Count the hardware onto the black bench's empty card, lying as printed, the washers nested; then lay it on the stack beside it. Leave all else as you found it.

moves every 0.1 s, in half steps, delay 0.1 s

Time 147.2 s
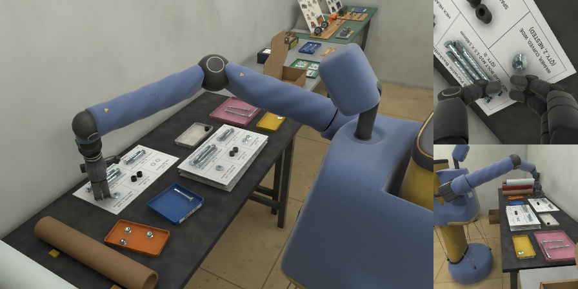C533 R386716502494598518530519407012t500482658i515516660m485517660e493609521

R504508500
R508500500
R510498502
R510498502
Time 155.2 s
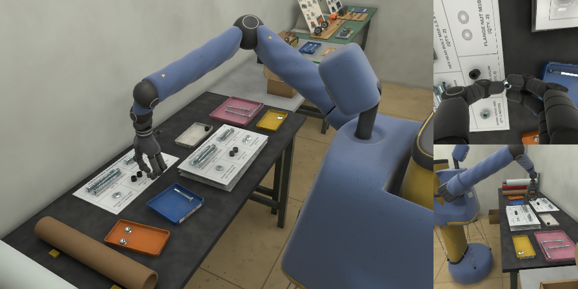C533 R429707523500600499579500439002t500486658i515511660m485511660e526587567

R488502594e514510524
R488500582
R491500570
R493500554
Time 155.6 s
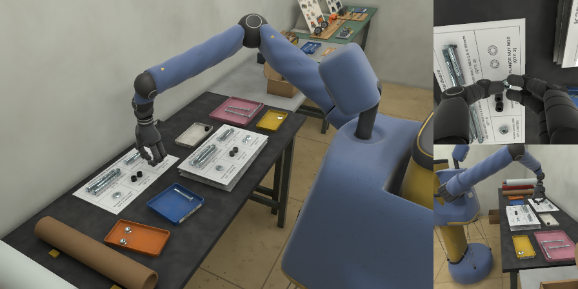C533 R426708542500600499579500439002t500486658i515511660m485511660e529589571

R495500542
R498498520
hold
hold
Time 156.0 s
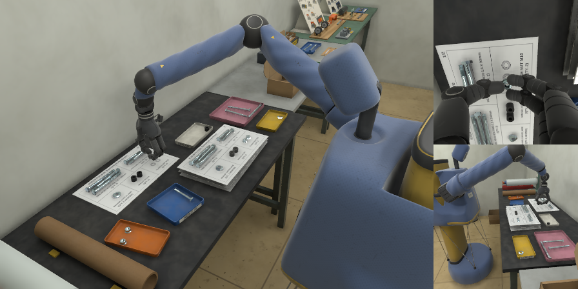C533 R425708550500600499579500439002t500486658i515511660m485511660e529589573

hold
R500498498
hold
R500498496
hold
